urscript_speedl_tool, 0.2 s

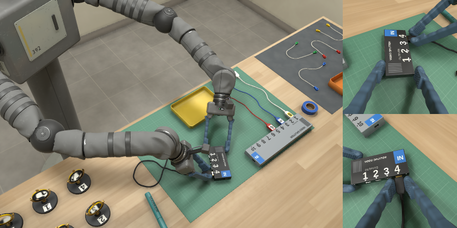R 143 989 536, 60 80 5, 7 0 -100, 18. L 187 990 643, -10 63 -77, -99 -3 10, 62. Camera 1013, 2 78 63, 100 -2 0

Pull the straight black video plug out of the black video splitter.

speedl(in_tool([-0.013, 0.012, -0.003, 0.09, 0.03, -0.11]), a=5) # right
rq_move(255) # right
speedl(in_tool([-0.001, -0.021, -0.015, 0.19, 0.02, -0.09]), a=5) # left
rq_move(154) # left
